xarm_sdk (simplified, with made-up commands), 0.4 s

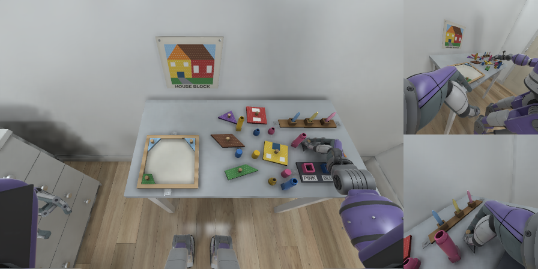R 410 -421 24, 65 37 -67, 50 -87 1, 3, tips 15 34 125, 16 59 126, 6 44 74, -10 40 66. L 130 354 140, -38 -66 -64, -87 49 1, 27, tips 15 -18 125, 15 -75 126, 7 -44 74, -10 -40 66. Base. Head 0 59. Camera 102 0 592, 52 0 -86, 0 -100 0
right.set_servo_cartesian([410.3, -421.2, 23.7, 179.5, -48.1, 30.3])
right.set_gripper_position(24)
right.move_thumb(14.8, 33.7, 124.5)
right.move_index(15.6, 59.0, 125.8)
right.move_middle(6.3, 43.7, 73.9)
right.move_ring(-9.7, 40.3, 65.9)
left.set_servo_cartesian([129.6, 353.7, 140.5, 179.5, -50.0, -119.3])
left.set_gripper_position(235)
left.move_thumb(14.9, -18.0, 124.9)
left.move_index(15.1, -75.1, 125.8)
left.move_middle(6.5, -44.0, 73.6)
left.move_ring(-10.0, -40.3, 65.8)
base.move(0.0, 0.0, 0.0)
head.move(0.0, 58.9)

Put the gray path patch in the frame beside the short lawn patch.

right.set_servo_cartesian([410.3, -424.2, 48.9, 179.5, -48.1, 30.3])
right.set_gripper_position(0)
right.move_thumb(15.8, 39.8, 122.6)
right.move_index(16.7, 52.6, 124.0)
right.move_middle(6.3, 43.7, 70.8)
right.move_ring(-9.7, 40.2, 62.8)
left.set_gripper_position(234)
left.move_thumb(15.0, -17.9, 124.9)
left.move_index(14.7, -74.6, 125.8)
left.move_middle(6.1, -44.1, 73.2)
left.move_ring(-9.9, -40.4, 65.6)
base.move(0.1, -0.1, 0.0)
